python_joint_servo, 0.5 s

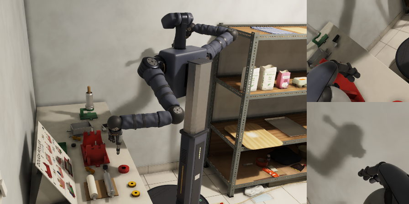R joints 17 112 -7 112 101 -57 22, 457 -438 447, 0 0 -100, 100 0 0, 96, tips 15 -12 123, 21 106 124, 4 106 125, -13 107 122, -28 104 102. L joints -59 7 74 108 94 -95 -98, 5 486 122, 1 0 -100, -78 63 -1, 80, tips 14 1 124, 23 -94 126, 6 -94 126, -10 -40 66, -21 -39 59. Torso joints 801. Base. Camera -1157 1358 961, 67 -64 -37, -68 -73 4
right.servo_j([0.300, 1.953, -0.120, 1.962, 1.758, -0.998, 0.381])
right.gripper.move(0.096)
right.move_thumb(0.015, -0.012, 0.123)
right.move_index(0.021, 0.106, 0.124)
right.move_middle(0.004, 0.106, 0.125)
right.move_ring(-0.013, 0.107, 0.122)
right.move_little(-0.028, 0.104, 0.102)
left.servo_j([-1.030, 0.123, 1.296, 1.882, 1.648, -1.659, -1.712])
left.gripper.move(0.080)
left.move_thumb(0.014, 0.001, 0.124)
left.move_index(0.023, -0.094, 0.126)
left.move_middle(0.006, -0.094, 0.126)
left.move_ring(-0.010, -0.040, 0.066)
left.move_little(-0.021, -0.039, 0.059)
torso.move(0.801)
base.move(0.000, 0.000, 0.000)

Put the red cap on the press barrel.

right.servo_j([0.301, 1.952, -0.122, 1.961, 1.758, -0.998, 0.379])
left.servo_j([-1.008, 0.081, 1.250, 1.675, 1.587, -1.625, -1.937])
left.move_index(0.023, -0.095, 0.126)
